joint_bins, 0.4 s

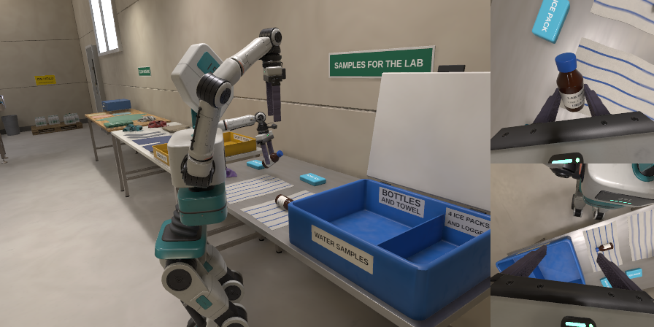R joints 166 22 -125 72 -26 115 -137, 332 -169 492, 0 0 -100, 0 100 0, 128. L joints 87 90 -79 89 -84 89 -36, 407 551 115, 17 -11 -98, -57 -82 -1, 55. Torso joints 300. Base. Camera 146 -1412 687, 6 96 -28, 99 -8 -7

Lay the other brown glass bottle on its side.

128 128 128 128 128 128 128 255 121 132 128 175 109 153 134 94 128 128 128 128
